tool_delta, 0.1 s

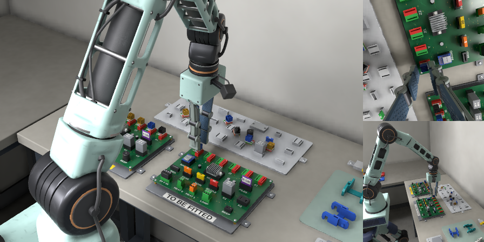R 60 697 977, -1 100 0, -59 0 -81, 22. Base. Camera 749, 1 55 83, 100 -3 0

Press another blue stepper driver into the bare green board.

R498480484500500503500 B500500500
